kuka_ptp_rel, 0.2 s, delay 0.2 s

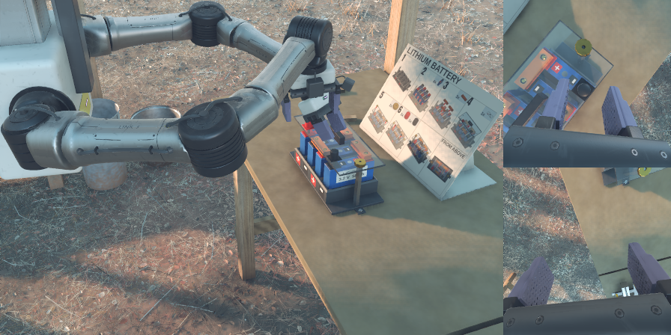R joints 100 31 -84 83 -83 97 -41, 597 -155 1218, 5 6 -100, 100 6 5, 94. L joints 89 16 -98 69 -91 46 5, 693 -12 1063, 38 -44 -81, -76 -65 0, 44. Torso joints 402. Base. Camera 339 -1213 1843, 10 81 -58, 99 -14 -3

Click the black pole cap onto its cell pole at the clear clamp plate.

L: PTP_REL {A1 2.60, A2 4.36, A3 0.58, A4 6.30, A5 -0.10, A6 1.85, A7 2.29}
L: GRIP(94.0)
